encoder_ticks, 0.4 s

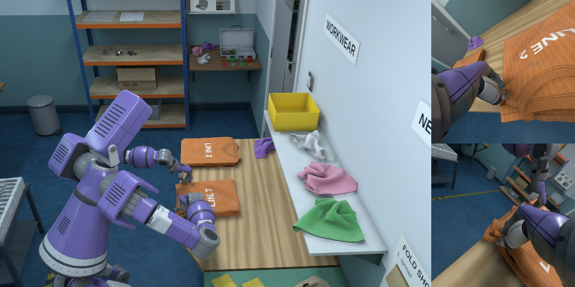R joints 66 53 -67 116 64 -42 -12, 416 -73 809, 5 11 -99, 40 91 12, 1, tips 16 34 125, 22 50 125, 8 50 125, -13 48 122. L joints 73 33 -61 96 34 -63 37, 568 84 813, 0 0 -100, -95 32 0, 0, tips 16 -43 123, 19 -61 124, 3 -56 127, -13 -54 122. Torso joints 421. Base. Camera -472 -1124 2141, 60 57 -56, 69 -72 1
2804,2655,1283,3372,2776,1575,1915,1,16,34,125,22,50,125,8,50,125,-13,48,122,2880,2428,1354,3135,2432,1328,2469,0,16,-43,123,19,-61,124,3,-56,127,-13,-54,122,421,0,0,2048

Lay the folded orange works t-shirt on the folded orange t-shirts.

2804,2655,1283,3372,2777,1575,1914,0,21,78,102,18,24,112,5,38,119,-13,48,122,2880,2428,1354,3135,2431,1328,2470,51,15,-13,124,21,-80,125,4,-78,125,-13,-75,122,421,0,0,2048
